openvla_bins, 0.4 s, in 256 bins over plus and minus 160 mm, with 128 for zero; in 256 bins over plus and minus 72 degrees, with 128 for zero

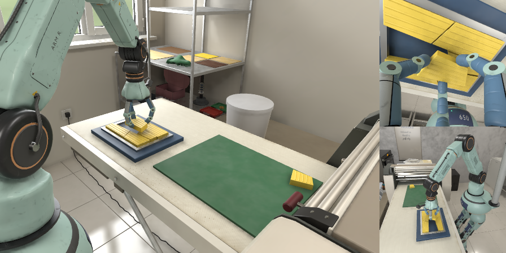R -190 -23 998, -3 90 43, 58 36 -73, 49, tips 0 -31 147, 27 17 146, -30 17 147. Base. Camera 495, 4 -90 -44

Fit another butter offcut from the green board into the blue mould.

106 121 149 128 125 126 61 128 128 128 128 128 128 128 128 128 128 128 128
